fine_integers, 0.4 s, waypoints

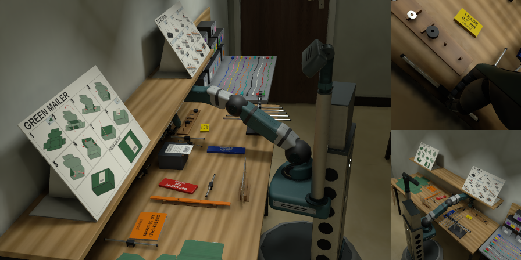R 738 -34 21, 59 12 -80, -78 -16 -60, 4, tips 15 33 125, 16 61 126, 6 43 74. Base. Camera -281 1673 1025, 40 -80 -45, -91 -42 -7
73759,-3406,2142,-20057,16345,-5471,371,1510,3328,12453,1566,6068,12560,586,4330,7385,0,0,0

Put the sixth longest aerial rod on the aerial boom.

73706,-3456,2150,-20055,16340,-5476,0,1510,3929,12453,1566,5568,12560,573,4364,7321,-3,0,4
